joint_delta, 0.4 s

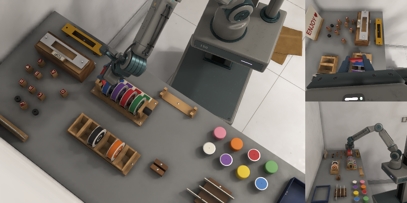R joints 50 34 37 92 -64 65 -75, 544 -357 200, -2 -60 -80, -100 5 0, 38. Torso joints 467. Camera 1047 51 1437, -35 -14 -93, -40 92 1

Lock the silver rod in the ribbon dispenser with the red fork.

R493535460480500522564490
